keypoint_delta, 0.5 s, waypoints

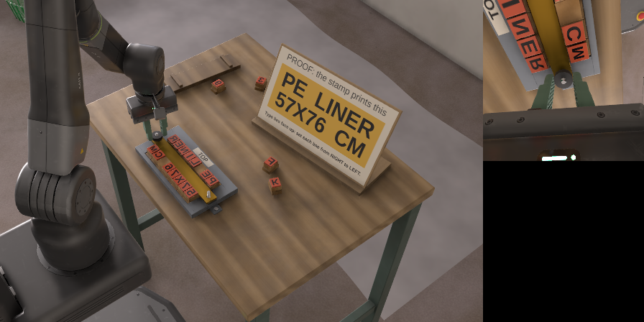R -215 1068 1029, 0 100 0, -90 0 -43, 27. Base. Camera 1114, 0 75 66, 100 0 0

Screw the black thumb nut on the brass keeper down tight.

R500500501492501490508501508 B500500500
